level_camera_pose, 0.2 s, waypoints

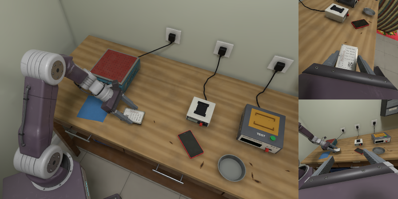R 15 622 82, 17 33 93, 98 4 -19, 110. L -89 827 515, 66 73 -18, -26 0 -97, 69. Camera 888, -1 81 59, 100 1 0
R504655270517533593598504481110 L478707379566573482474500403069

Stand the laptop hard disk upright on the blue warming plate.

L478705379566573482473501404059
